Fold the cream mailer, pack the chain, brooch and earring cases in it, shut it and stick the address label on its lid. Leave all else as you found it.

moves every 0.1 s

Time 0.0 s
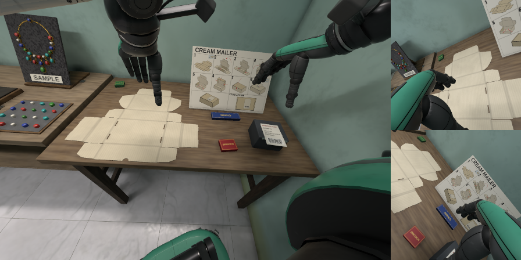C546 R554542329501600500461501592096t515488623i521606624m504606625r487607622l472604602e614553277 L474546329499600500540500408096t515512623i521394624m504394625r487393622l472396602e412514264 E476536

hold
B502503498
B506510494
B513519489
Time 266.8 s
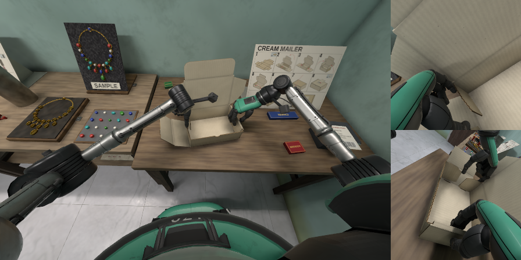C554 R547617344493600494400493503005t509536624i523555625m507557625r490543556l478541551e599577271 L488612346501600495522495403039t515490624i515417625m506457574r490460566l479461560e423578277 E493549

Lt500503500
L499500500
L498494500
L497485500
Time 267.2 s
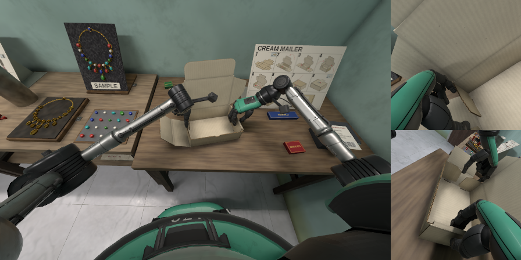C554 R547617344493600494400493503004t509536624i524554624m507557625r490543556l478541551e599577271 L487611346501600495522495403040t515491624i515415625m506457574r490460566l479461560e422577277 E493549

Ri499500500m499493497 L496476498501501500500t500501500i500499500
L496471496502502500500t500498500i500502500
L496475496506505500500t500497500i500503500
L496483497512510500500t500497500
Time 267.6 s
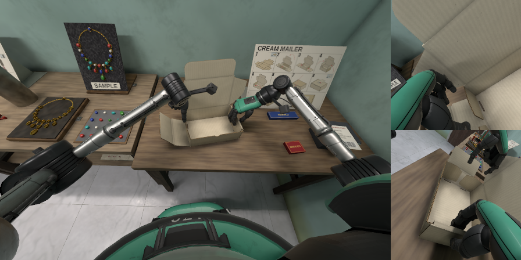C554 R547617344493600494400493503005t509536624i523555625m507557625r490543556l478541551e599577270 L486601345501600500518500402040t515491624i515416625m506457574r490460566l479461560e419575277 E493549

L495490498516514500500
L495494498518515500500
L496496499518514499500e471498481
L496497500517514499500
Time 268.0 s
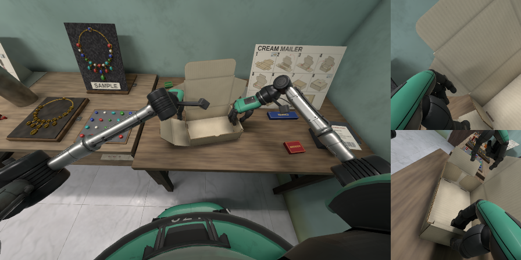C554 R547617344493600494400493503005t509536624i523555625m507557625r490543556l478541551e599577271 L484598346503597525498525403038t515489624i515417625m506457574r490460566l479461560e408575270 E493549

L496496500517514499500
L496497500517514499500
L497498500513511500500
hold
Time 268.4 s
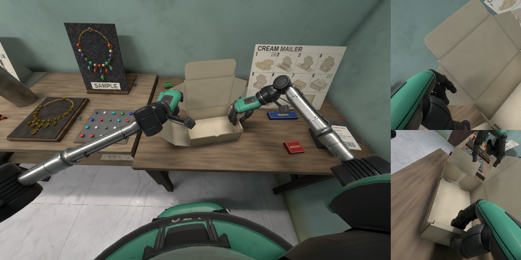C554 R547617344493600494400493503005t509536624i523555625m507557625r490543556l478541551e599577271 L483596347510590544481545412038t515489624i515417625m506457574r490460566l479461560e398574262 E493549

hold
hold
hold
hold
Lt508496501i501495500m500500502
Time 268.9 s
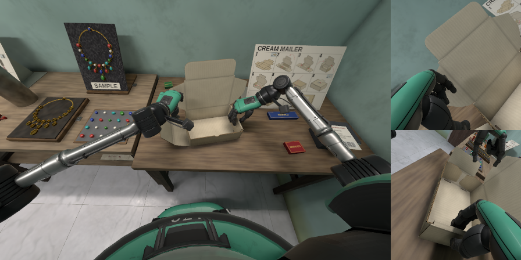C554 R547617344493600494400493503005t509536624i523555625m507557625r490543556l478541551e599577271 L483596347511588546479547414038t515489624i515417625m506457574r490460566l479461560e398574262 E493549

Lt535477497i503476496m499497520r500502508l500500502
Lt552454483i506460487m498462549r497484541l499498521
Lt543436465i508453476m498409536r493437552l490471542
Lt508432455i508470482m499402505r493404524l482428529
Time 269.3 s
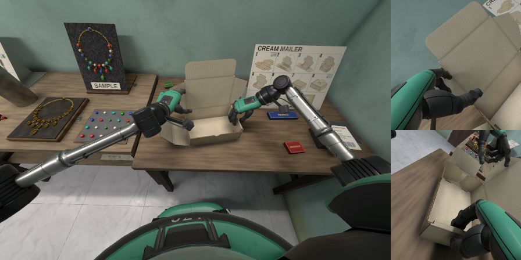C554 R547617344493600494400493503005t509536624i523555625m507557625r490543556l478541551e599577271 L483596347511588545479547414035t570445608i521375612m504414626r487441611l478456586e398574262 E493549

Lt486451465i506487491m500437481r496420492l483426504
Lt492480483i503492492r499462482l488455486
Lt496496498i499501501m500499498l499489493
Lt498511509i493526519m499527515r501513508
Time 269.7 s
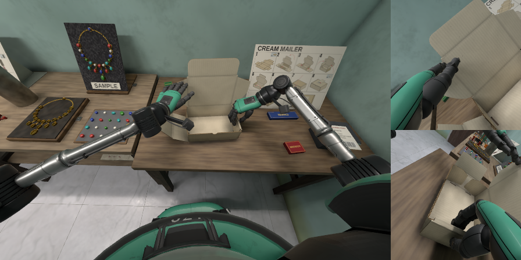C554 R547617344493600494400493503005t510536624i523556625m507557625r490543556l478541551e599577270 L483596347511588546479547414029t563400575i526359600m504353608r483362604l459384591e398574262 E493549

Lt489524514i491560529m500578510r503554516l504522511
Lt478536510i494577519m502592477r506589489l512563503
Lt468542497i498559505m503566451r506574455l515571473
Lt472533492i500530497r507537453l510546457
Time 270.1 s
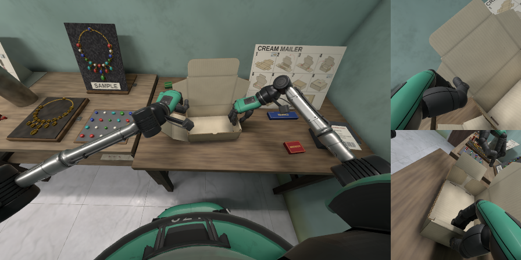C554 R547617344493600494400493503005t510536624i523556625m507557625r490543556l478541551e599577270 L483596347511588545479547414000t545429589i517429629m504445603r485442607l470433601e398574262 E493549

Lt483517495r502508476
Lt492508498i500505499m500501495r500501493l503501489
Rt501509497i501499499m499493496 Lt497503498i500505499m500500498r500500495l501500497
Rt502520492i499493497m499488493r500499501l501500501 L498508503498503496500
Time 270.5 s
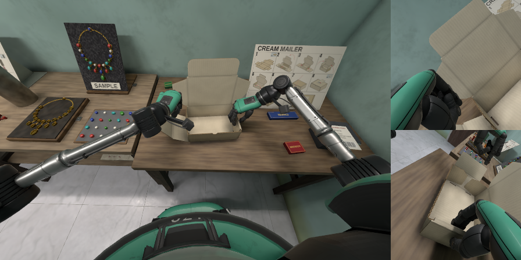C554 R547617344493600494400493503005t510536624i523556625m506557625r490543556l478541551e599577271 L483596347511588546479547414000t521455582i517449625m506457575r490460569l477462561e398574262 E493549

Rt504532484i498487494m498482489 L495519507496508491500
Rt506537480i497484493m498479487 L493527510495510488500i500501500r500500499
Rr499501499 L493530510495510488500
Ri496487494l500500499 L498530506497507492500
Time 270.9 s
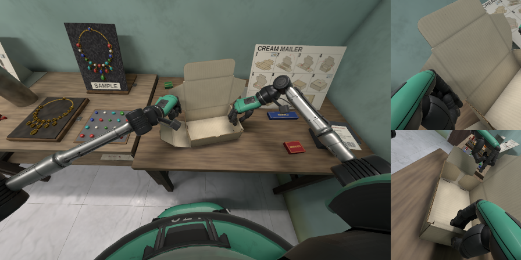C554 R547617344493600494400493503001t508538623i524553624m508557625r490542557l478541552e599577270 L482604350526588538475545414000t521456580i517452625m506457574r490460566l478461560e395573259 E493549

Ri496489495m497478486 L504528501
R501501500i497488495r500500499 L513519498502500499500e512514498
R500502500 L519508497503498501500e516516500
R500502500 L523501499504496501500e520518502
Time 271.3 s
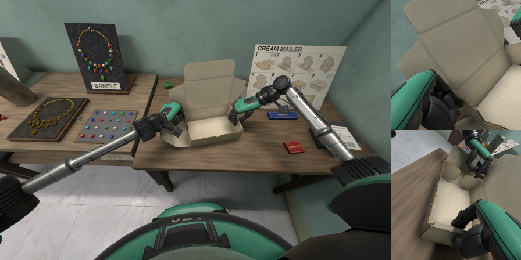C554 R547618344493600494400493504001t507538623i522553624m507556625r490543556l478541551e599577271 L486614350531587538474546415000t521456580i517452625m506457574r490460566l478461560e399578258 E493549

R500503500 L524500503505495501500
L523501507506496502500
L522502510506496502500i500501500
L518503514506496502500i500499500
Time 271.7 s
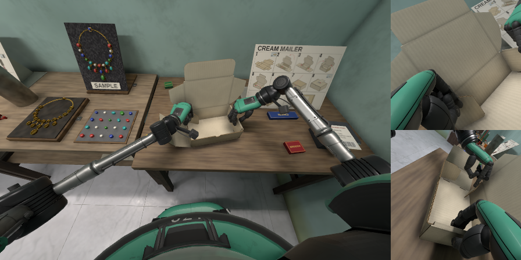C554 R547618344493600494400493504001t507538623i523553624m507556625r490543556l478541551e599577271 L496614353527584547479552417000t521456580i517453624m506457574r490460566l478461560e409586259 E493549

L515503515505496502500
L509502511503497501500
hold
hold
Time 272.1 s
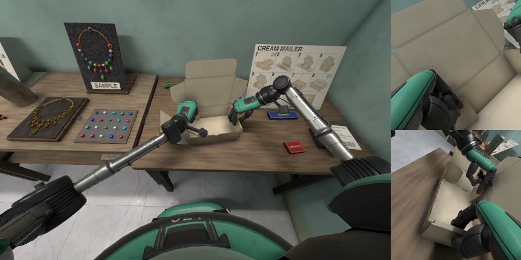C554 R547618344493600494400493504001t508538623i523553624m507556624r490543556l478541551e599577271 L500615358523582551481556419000t521456580i518455624m506457574r490460566l478461560e416589260 E493549

hold
L500500501
L498500497500499500500i499496501
L493499486498497500500
Rt507536481i498488495m497477486 L486498477496497499500e483498487
